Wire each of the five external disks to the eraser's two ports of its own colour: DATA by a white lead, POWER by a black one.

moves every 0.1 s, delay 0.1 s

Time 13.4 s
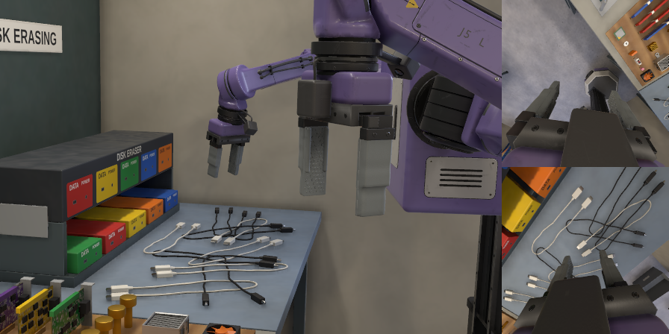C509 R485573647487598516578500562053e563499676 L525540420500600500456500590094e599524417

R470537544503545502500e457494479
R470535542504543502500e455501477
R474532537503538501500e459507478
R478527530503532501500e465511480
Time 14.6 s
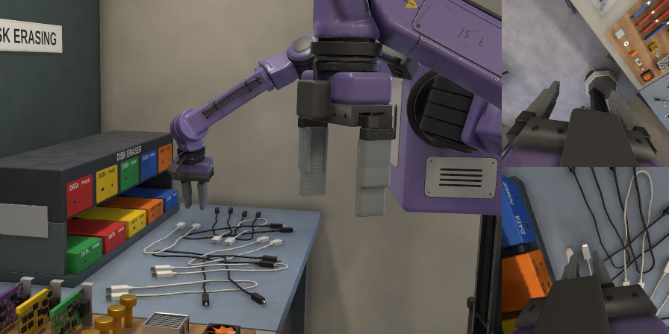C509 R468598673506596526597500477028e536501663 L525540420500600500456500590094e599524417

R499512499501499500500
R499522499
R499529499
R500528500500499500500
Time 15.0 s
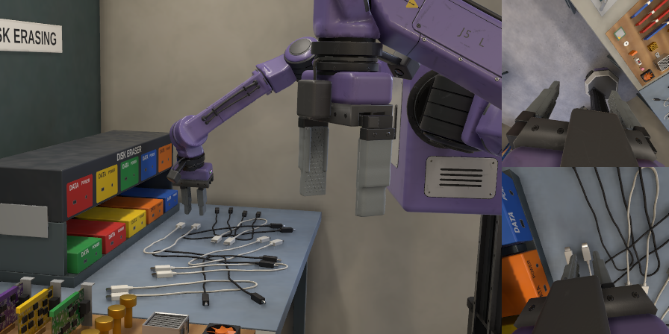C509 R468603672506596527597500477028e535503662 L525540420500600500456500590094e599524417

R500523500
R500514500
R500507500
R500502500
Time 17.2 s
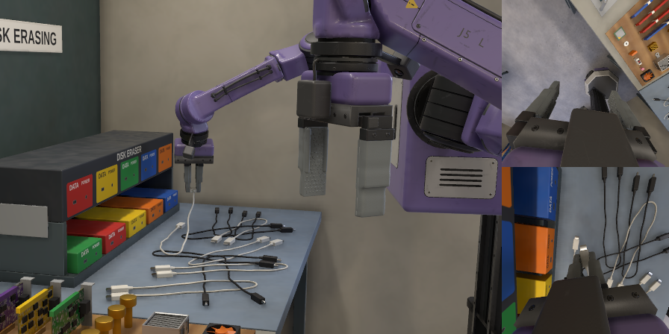C509 R466587670494596527598500520016e544498668 L525540420500600500456500590094e599524417

R493515491500454500500e512516512
R493516490500454501500e511517511
R492515490500453501500e509516509
R492516491500454500500e507515507
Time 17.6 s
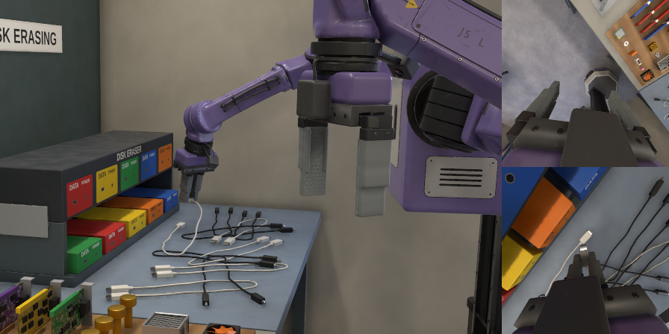C509 R463592666480596520571500570016e548504672 L525540420500600500456500590094e599524417

R487516493500460500500
R483517495500468500500
R479515498500479501500
R479513500
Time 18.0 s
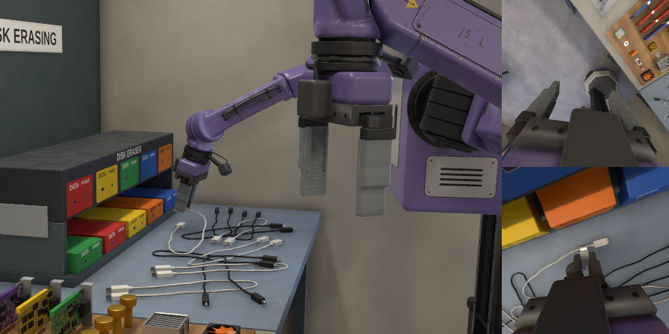C509 R459598664473596508528500596016e548509672 L525540420500600500456500590094e599524417

R485508502
R492504502500499500500
hold
hold
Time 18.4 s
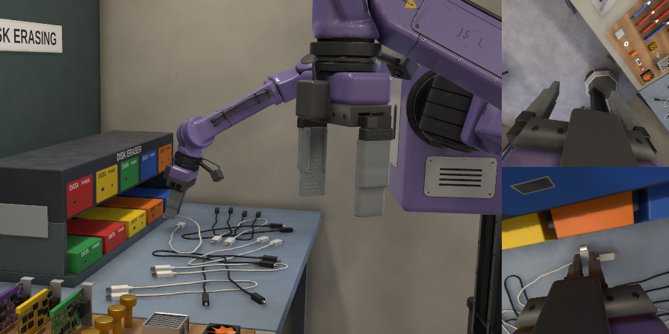C509 R453602664472596505519500598016e542511670 L525540420500600500456500590094e599524417

hold
hold
hold
R498499499
R496498499501500500500
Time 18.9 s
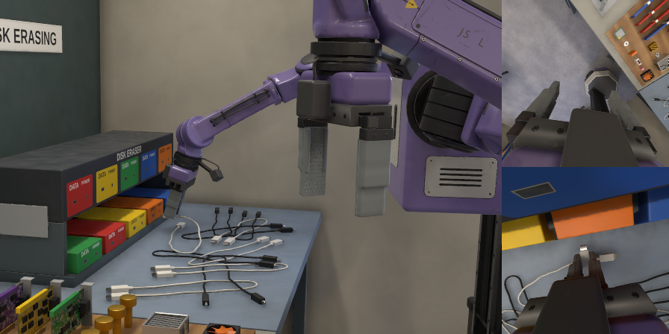C509 R453602664472596505519500598016e542511670 L525540420500600500456500590094e599524417

R494497499
R494498500
R494499500
R494500501
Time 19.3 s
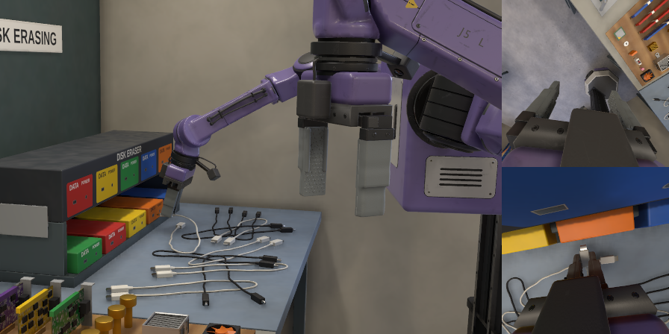C509 R451601664472596506519499598016e541510668 L525540420500600500456500590094e599524417

R493500502
R493500502
R493500501
R493500501
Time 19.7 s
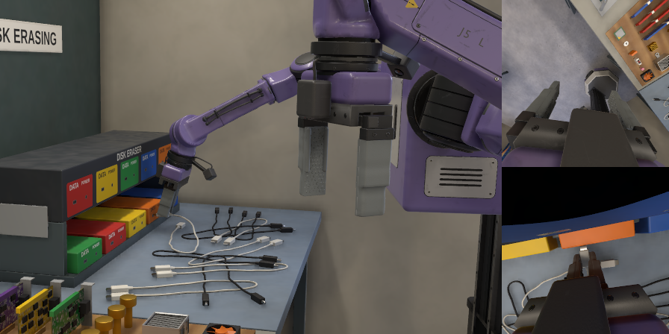C509 R448601665472596506519500598016e539511667 L525540420500600500456500590094e599524417

R492499501500500500500
R491500501
R489500502
R486500502
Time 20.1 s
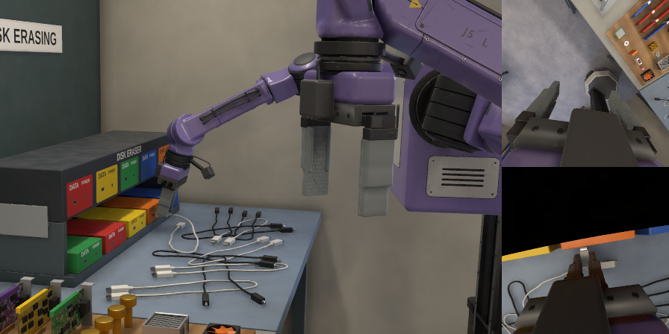C509 R448601665474596505518499598016e537512666 L526540420500600500456500590094e599524417

R484500503
R481500502
R479500503 L495501501
R496504501500500500500 B500500500
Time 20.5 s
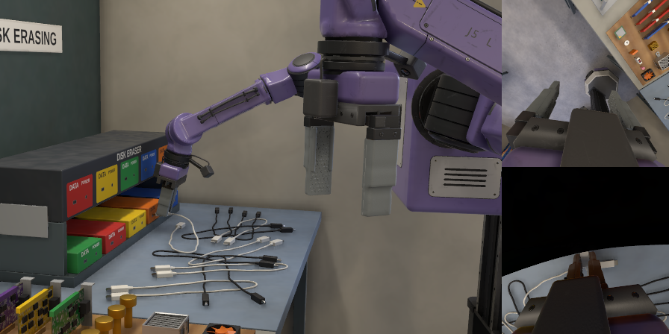C509 R448601665477597505518499598016e535512664 L527539419499600500456500590094e599524417

hold
hold
L497500501
hold
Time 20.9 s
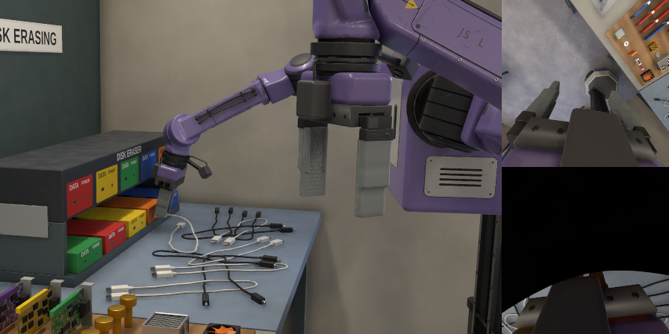C509 R447602665477597505518499598016e535512665 L525540420500600500456500590094e599524417

R499501501
L498500501
hold
hold
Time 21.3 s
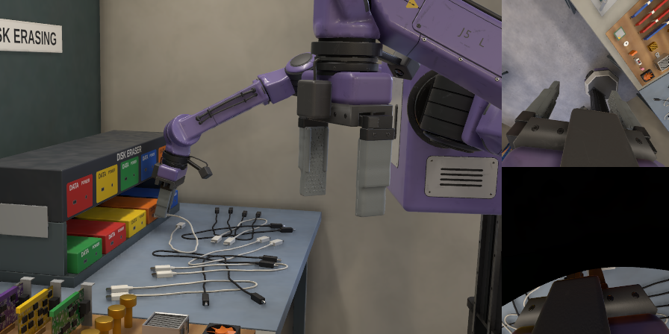C509 R447602665476597505518500598016e535512665 L525540420500600500456500590094e599524417

hold
R499501501 L501499500
hold
R498500501500501502500
R497499502500501504500
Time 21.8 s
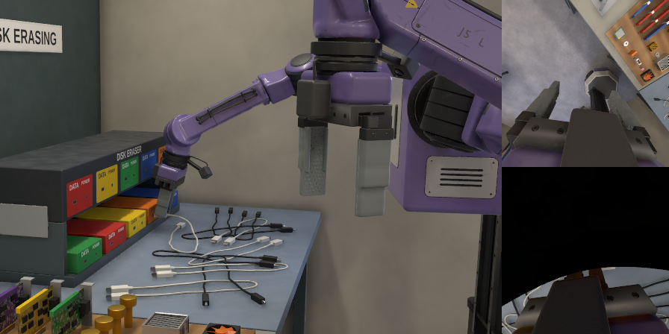C509 R447602665476597505518500598016e535512665 L525540420500600500456500590094e599524417

R496499502
R494499503 L499500501
R493498503
R491498503
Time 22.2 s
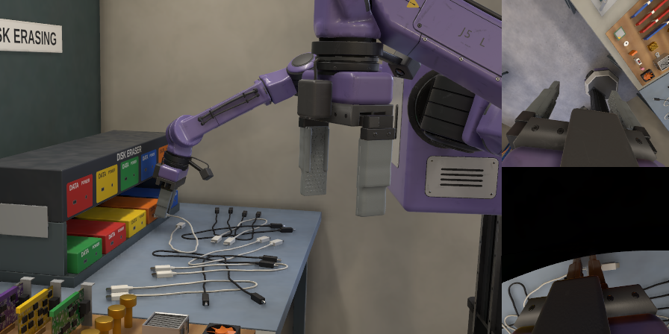C509 R447602665474596504518500598016e536512665 L525540420500600500456500590094e599524417

R490499503
R489499503
R490499503
R490498503
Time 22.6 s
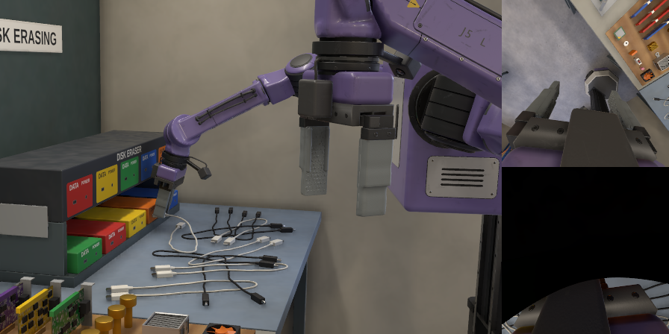C509 R446602665475597504518500598016e535512664 L525540420500600500456500590094e599524417

R489498503
R487498504
R486498504
R484498504
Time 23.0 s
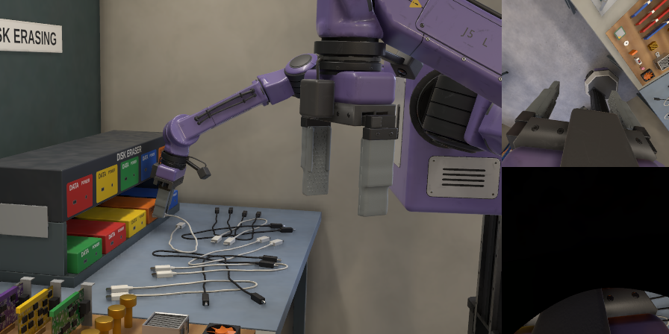C509 R446602665475597504518500598016e534513663 L526539420500600500456500590094e599524417

R483499504 L496501501
R481499504
R480499504
R478499505
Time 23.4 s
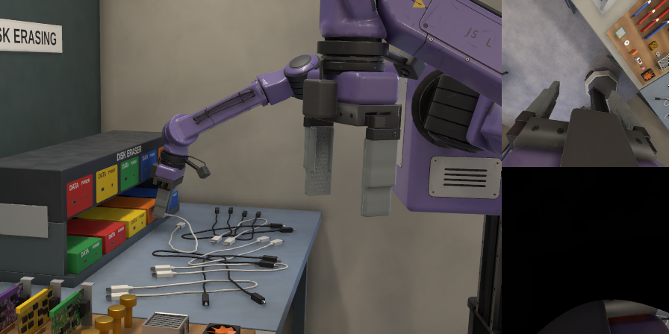C509 R446602665477597504518500598016e533513663 L527539419500600500456500590094e599524417

R495505501500500499500 B500500500
hold
hold
R495505501
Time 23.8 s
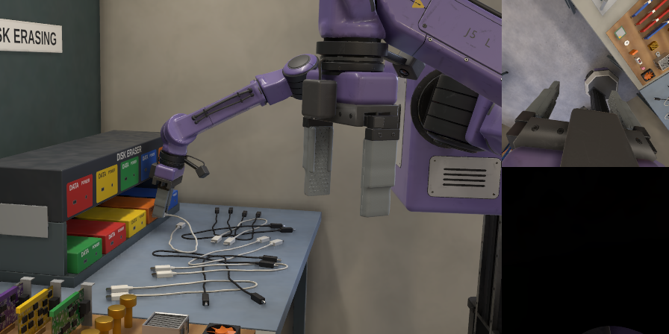C509 R446602665478597504518500598016e533513662 L526540420500600500456500590094e599524417

hold
hold
R496505501500500501512
R498505500
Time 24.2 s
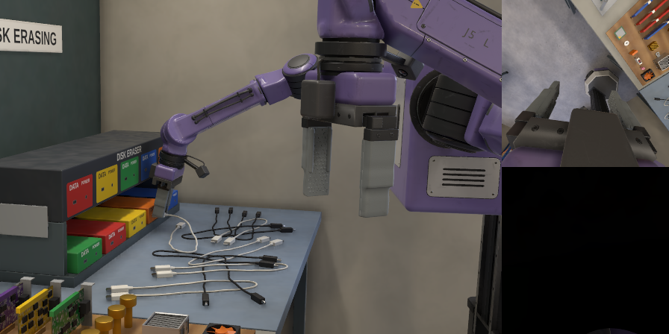C509 R446602665478597504518500598016e533513662 L526540419500600500456500590094e599524417

R500505500500500500500
hold
R503498501
L501500500
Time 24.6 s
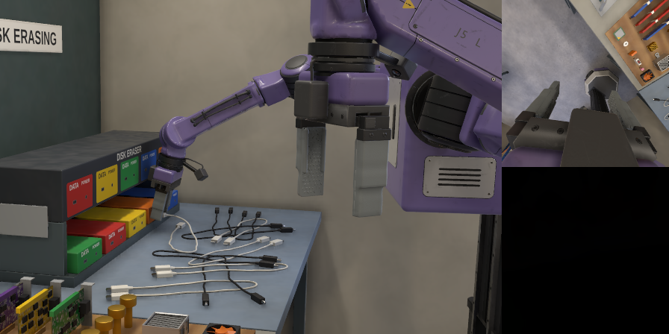C509 R445603665477597504518500598028e533513663 L525540420500600500456500590094e599524417

hold
R498501500 L499500500
hold
R500500499
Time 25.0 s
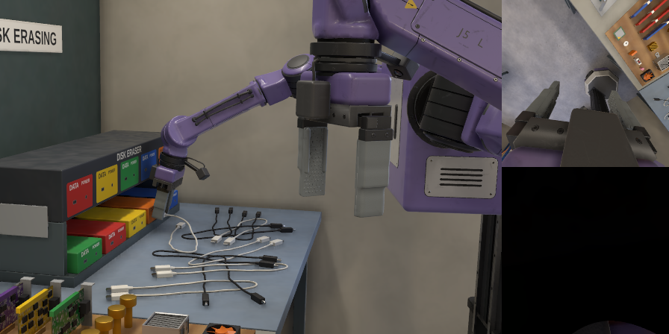C509 R446603666477597504518500598028e534513663 L525540420500600500456500590094e599524417

L501500500
hold
hold
R501494500
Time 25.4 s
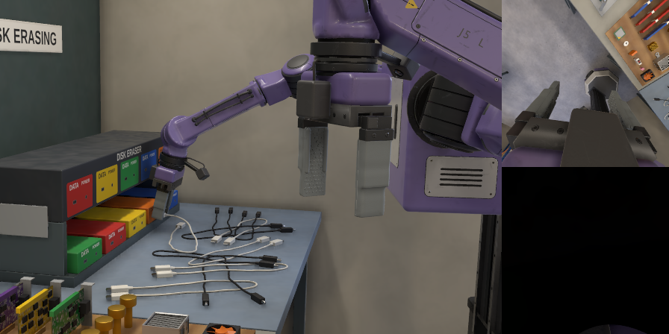C509 R446603665477597504518500598028e534513663 L525540420500600500456500590094e599524417

R504486500500499500500
R511476500500492500500
R518472501500484500500
R525478503500472500500
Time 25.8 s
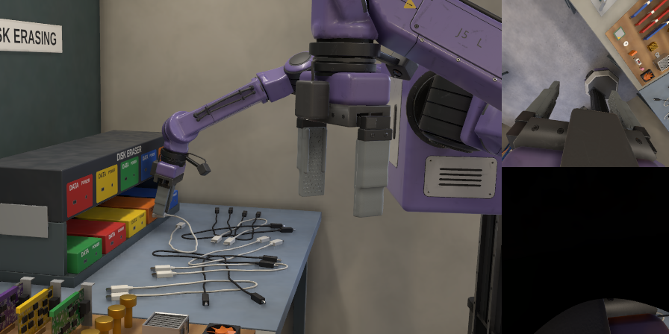C509 R447599665477597504516500599028e536510665 L525540420500600500456500590094e599524417

R529489505499463500495e533506524
R531498506499457500500e534514523
R531501507499455500500e531515519
R532501507500454501500e527511515
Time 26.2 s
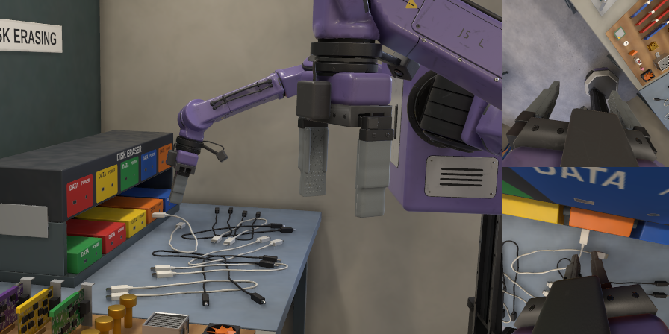C509 R457593666477597494475500597023e548511673 L525540420500600500456500590094e599524417

R532501506500453501500e524510512
R532500505499453501500e520508509
R532501506499453500500
R532501507499453500500
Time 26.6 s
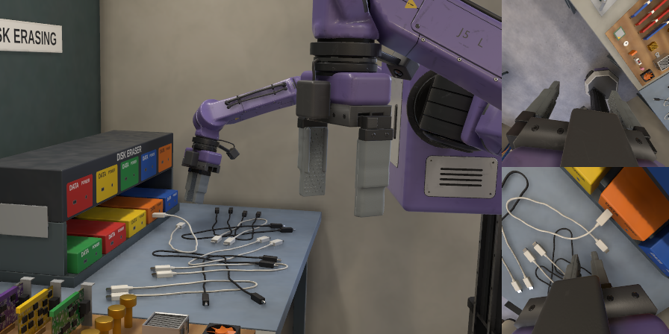C509 R468594668483597482426500568023e557515677 L525540420500600500456500590094e599524417

R532501507500454500500
R532500506500454500500
R532500505500454500500
R532500506499453499500
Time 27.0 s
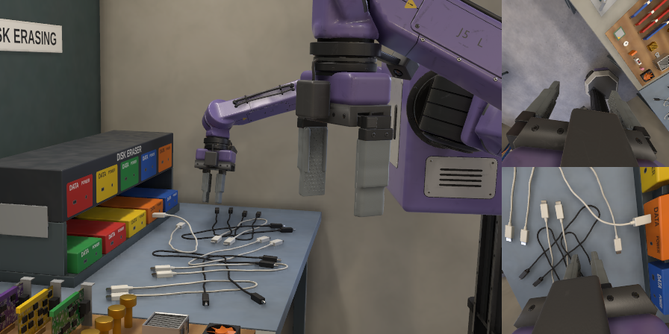C509 R480594671495597475401500517023e562516679 L525540420500600500456500590094e599524417

R532501506499453499500
R532501506499454499500
R532501506499454500500
R532501506500454500500
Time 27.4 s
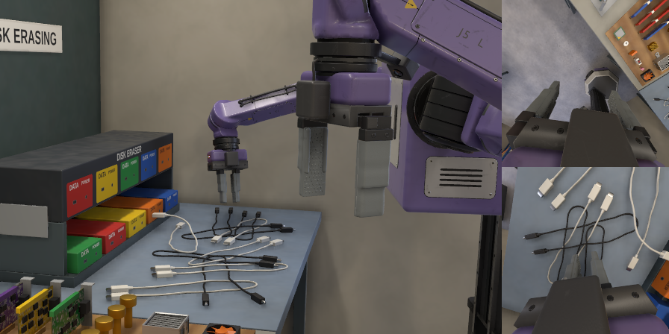C509 R491594672510597476408500460023e566517680 L525540420500600500456500590094e599524417

R533501507500454499500
R533500506500454499500
R532500506499453499500
R532500506500454499500
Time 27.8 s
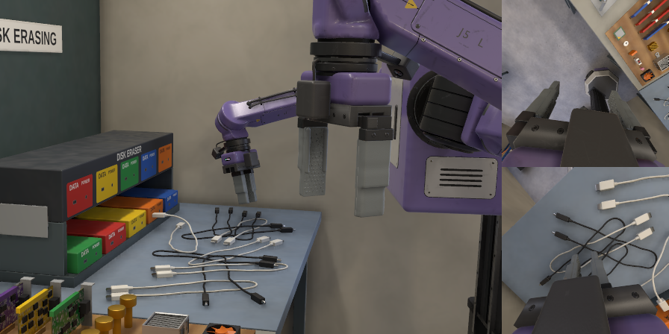C509 R503594674522597486445500416023e572519681 L525540420500600500456500590094e599524417

R531501506500455499500
R528501506500460499500
R524502505500465499500
R517505503500475499500
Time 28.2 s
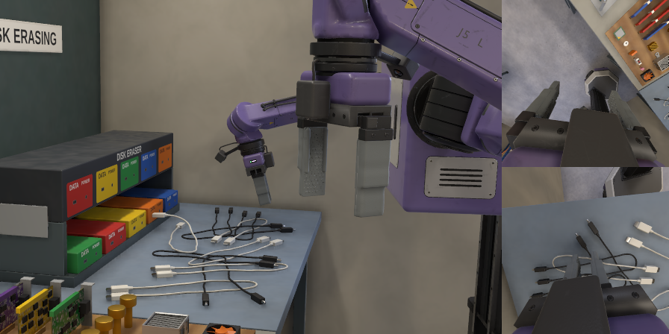C509 R514594676527596499498500400023e581522682 L525540420500600500456500590094e599524417

R511509502500484499500
R505509501500492499500
R502506501
hold
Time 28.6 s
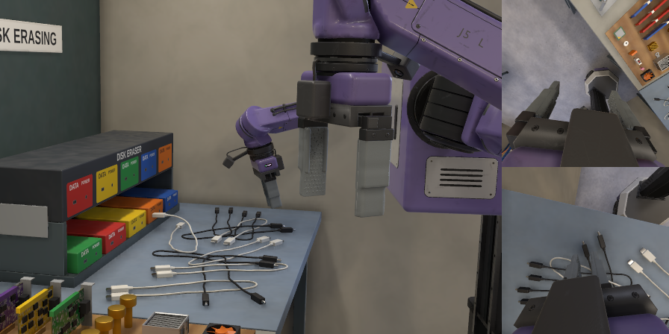C509 R519597677527596506523500403023e585524681 L525540420500600500456500590094e599524417

hold
hold
R500505500500498500500
R500511500500496501500
R501521500500494501500
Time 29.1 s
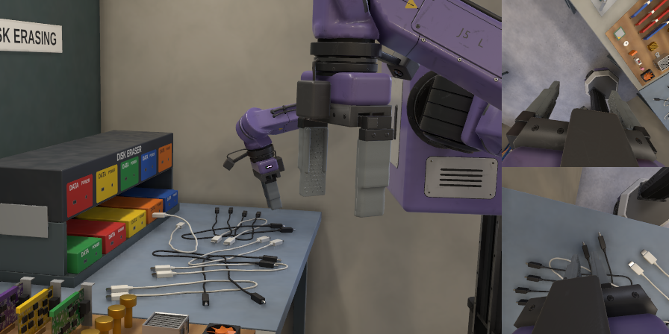C509 R519598677527596506524500403023e585524681 L525540420500600500456500590094e599524417

R500527500500493501500
R500527500500494500500
R500522501
R500514500
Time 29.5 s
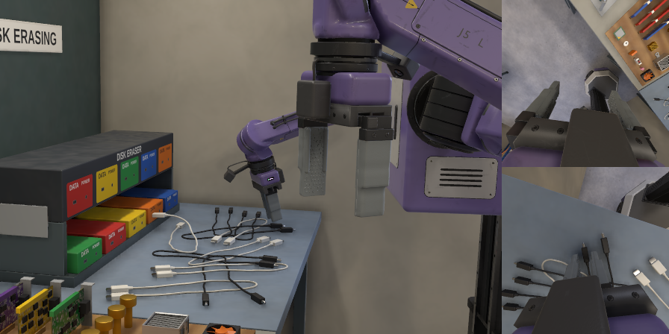C509 R519606677526596509531500405023e583524682 L525540420500600500456500590094e599524417

R500507500
hold
R500501500500500500477
R500500500
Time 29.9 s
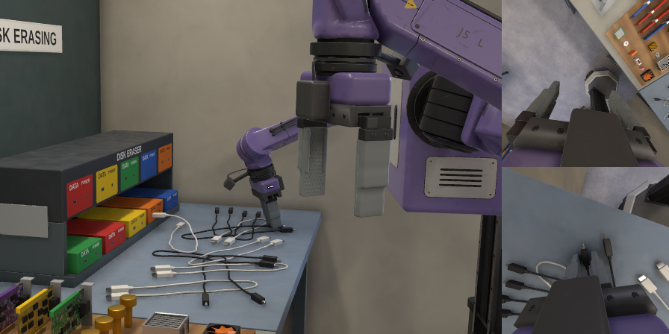C509 R519610677526596509532500405023e581523682 L525540420500600500456500590094e599524417

hold
hold
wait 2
R500493500
R500484500
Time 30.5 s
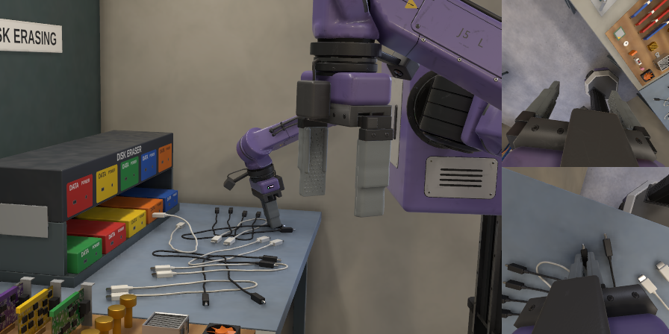C509 R519610677526596509532500405011e581523682 L525540420500600500456500590094e599524417

R500469500e513501501
R501456500e515499501
R501446500e515499500
R499444499500503500500
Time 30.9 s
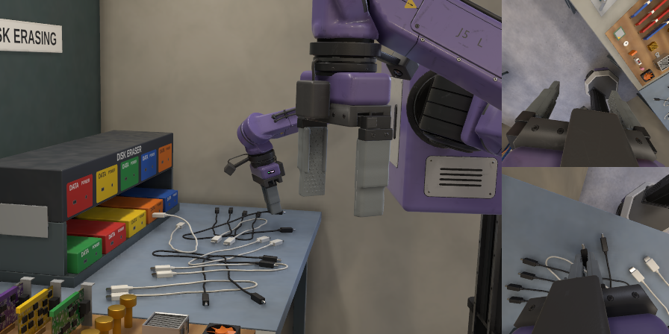C509 R519598677525596509532500405011e585524681 L525540420500600500456500590094e599524417

R492454496500514499500
R484469491500527499500
R476487487500538499500
R472499485500543500500
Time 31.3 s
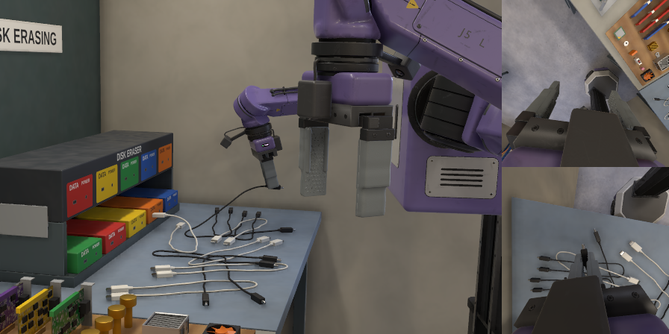C509 R516583675527596503512500401011e585523681 L525540420500600500456500590094e599524417

R472506484500546500500
R472507484500547500500
R472507483499547501500
R472507484499547501500
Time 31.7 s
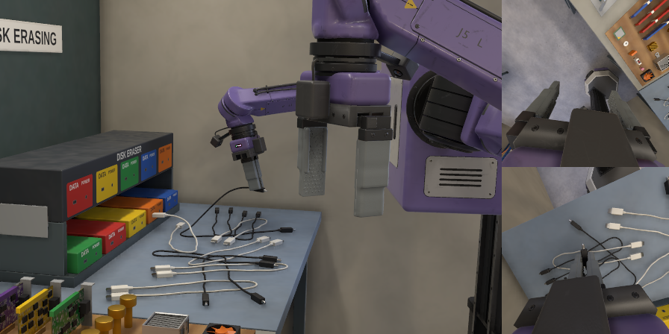C509 R506585670525596488456500410011e576520681 L525540420500600500456500590094e599524417

R472507484500547501500
R472507484500548500500
R472507483500547500500
R472507484500547500500
